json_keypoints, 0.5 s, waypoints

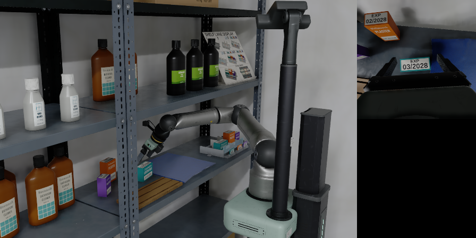R 626 63 951, 57 11 -82, 19 -98 0, 109. Base. Camera -510 1388 1554, 56 -79 -23, -82 -58 0
{"arm": {"points": [557.5, 49.0, 1049.0, 613.2, 126.0, 951.3, 638.0, -0.8, 950.9]}, "base": [0.0, 0.0, 0.000]}

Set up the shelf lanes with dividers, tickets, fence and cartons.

{"arm": {"points": [559.9, 55.9, 1046.2, 614.8, 133.0, 948.1, 640.3, 6.3, 948.0]}, "base": [0.0, -0.1, 0.000]}
